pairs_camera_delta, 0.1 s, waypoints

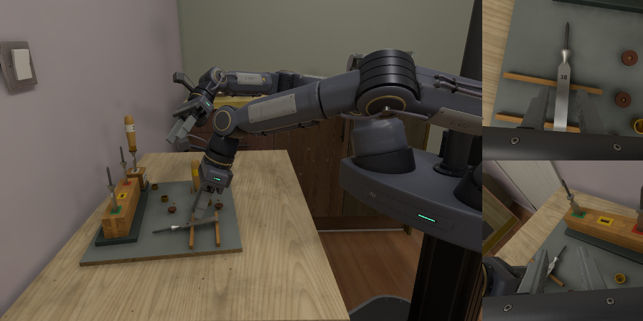R -169 -61 841, -39 77 -51, -69 12 71, 34. L -102 115 769, -38 89 25, -20 -34 92, 31. Base. Camera 436, -3 -94 -35

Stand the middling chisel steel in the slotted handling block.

R: position x=+39 y=-30 z=-15 rotation rx=-5.8 ry=-10.3 rz=-6.9 | L: position x=+0 y=+0 z=-1 rotation rx=-0.2 ry=-0.1 rz=+0.3 | base forward=+0 left=+0 turn_left=+0.0
